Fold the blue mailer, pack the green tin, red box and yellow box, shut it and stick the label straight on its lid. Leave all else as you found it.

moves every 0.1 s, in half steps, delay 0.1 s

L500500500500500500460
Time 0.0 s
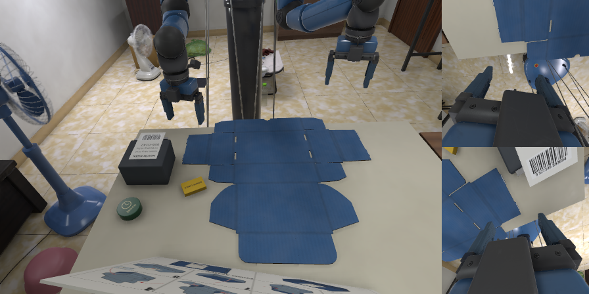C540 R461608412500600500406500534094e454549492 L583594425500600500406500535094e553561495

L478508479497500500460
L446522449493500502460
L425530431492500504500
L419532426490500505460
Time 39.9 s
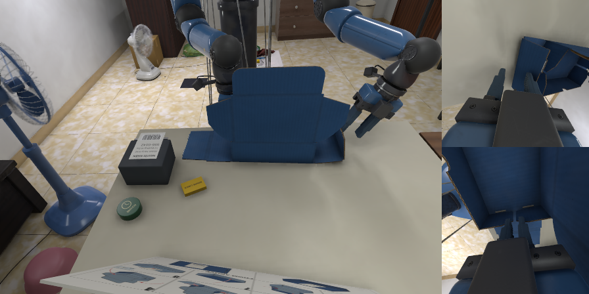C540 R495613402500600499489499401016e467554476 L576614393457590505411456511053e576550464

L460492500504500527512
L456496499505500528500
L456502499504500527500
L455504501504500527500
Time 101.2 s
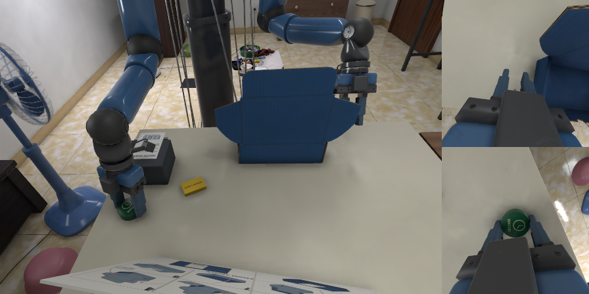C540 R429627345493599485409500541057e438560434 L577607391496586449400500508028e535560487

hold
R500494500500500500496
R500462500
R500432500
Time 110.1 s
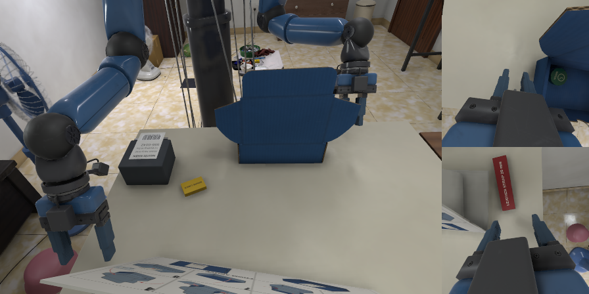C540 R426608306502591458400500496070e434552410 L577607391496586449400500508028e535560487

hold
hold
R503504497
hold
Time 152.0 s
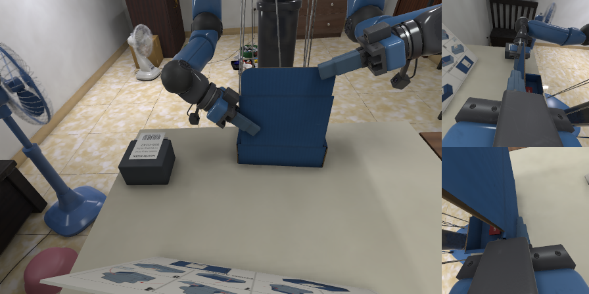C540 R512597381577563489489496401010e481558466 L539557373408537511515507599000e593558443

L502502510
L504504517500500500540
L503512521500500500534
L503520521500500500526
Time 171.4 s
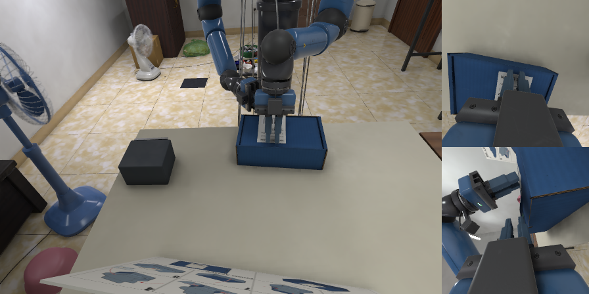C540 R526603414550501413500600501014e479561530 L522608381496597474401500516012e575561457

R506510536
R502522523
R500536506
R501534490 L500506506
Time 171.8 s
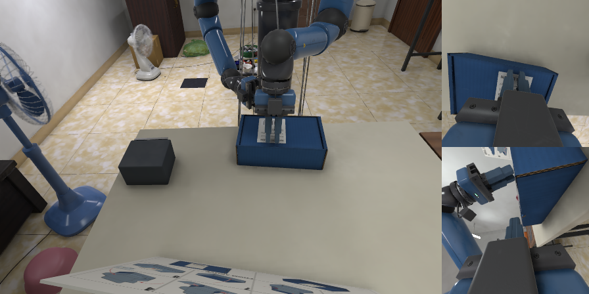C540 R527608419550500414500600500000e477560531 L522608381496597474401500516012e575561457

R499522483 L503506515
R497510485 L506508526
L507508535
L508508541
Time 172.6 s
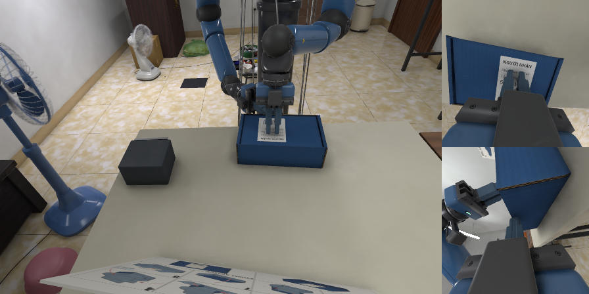C540 R527611417550501414500600501000e479561528 L524609393496596473401500516012e581564466

L506508539
L506508539
L506508539
L507508538
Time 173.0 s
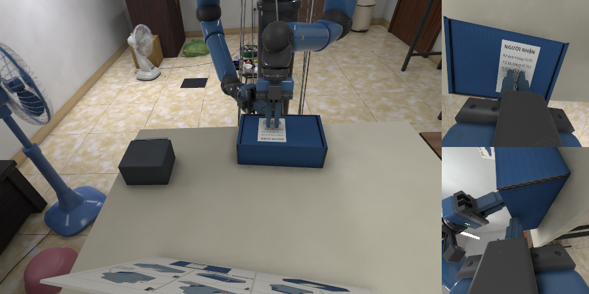C540 R527611417550501414500600501000e479561528 L525609400496596473401500516012e584565471

L509508539
L507508532
hold
hold
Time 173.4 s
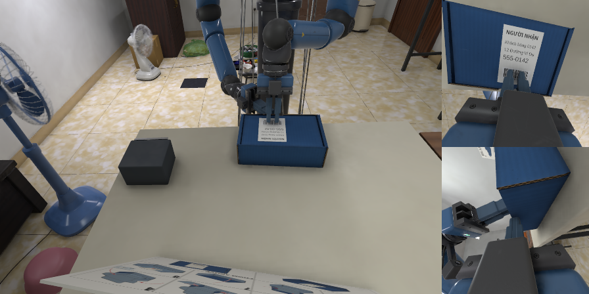C540 R527611417550501414500600501000e479561528 L526609405496596473401500516012e587566474

hold
R498496499500500500540 L502502504503500500538
R491476511500500500540 L502480504
R481454526500500500540 L507454501
R468448538500500500540 L524442499
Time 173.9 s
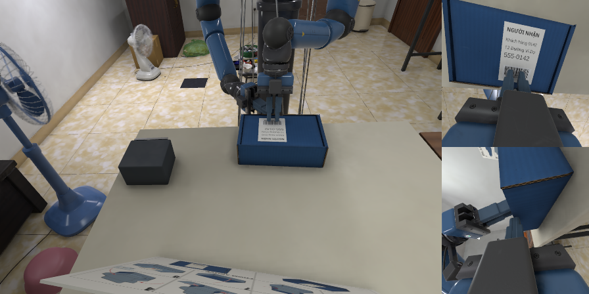C540 R525607418550501414500600501000e479559534 L527606406496597474401500516012e587566473

R458448543498500499540 L541444501
R455450543498502499537 L555450500
R458450540 L561456499
R460456534 L559462498
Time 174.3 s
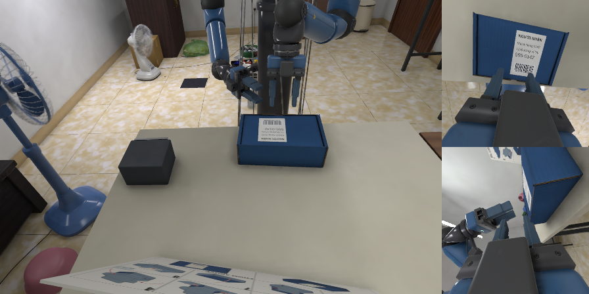C540 R516596428550500413500600501049e490553548 L536594405495597474401499516050e590566476

R463462531 L552466497
R474472525 L538474498
R487486512 L518488500
hold
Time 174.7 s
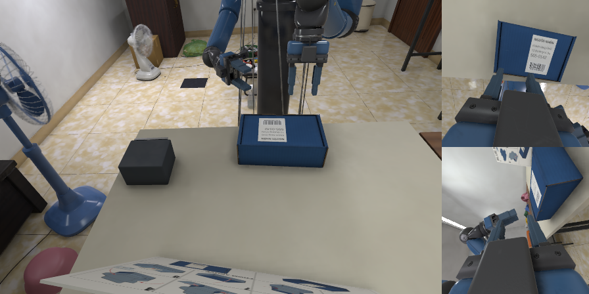C540 R510588434550500413500600501050e509549549 L546588405495597474401499516050e592566478

L498500499
hold
hold
hold
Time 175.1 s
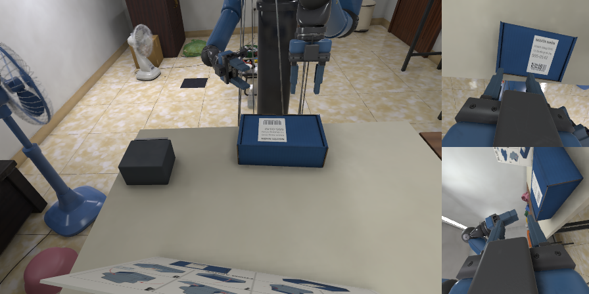C540 R509588434550500413501600500050e509549549 L546588405496597475401500516050e592566478

hold
hold
hold
hold
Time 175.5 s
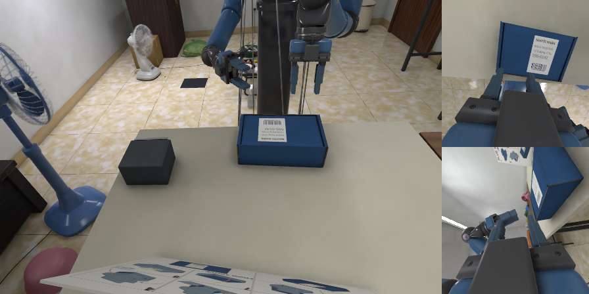C540 R509588434550500413500600500050e509549549 L547588405496597475401500516050e592566478

hold
hold
hold
hold
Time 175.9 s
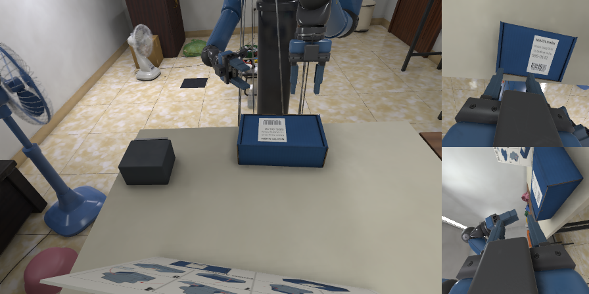C540 R509588434550500413500600500050e509549549 L546588405496597475401500516050e592566478

hold
hold
hold
hold
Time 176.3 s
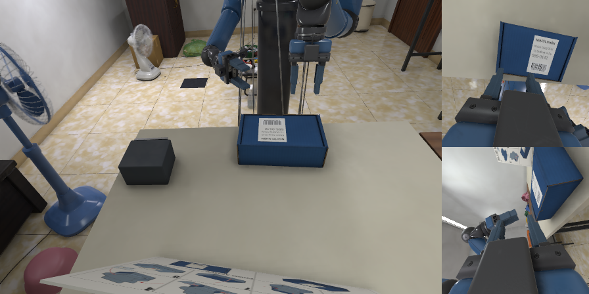C540 R509588434550500413500600500050e509549549 L546588405496597475401500516050e592566478

done
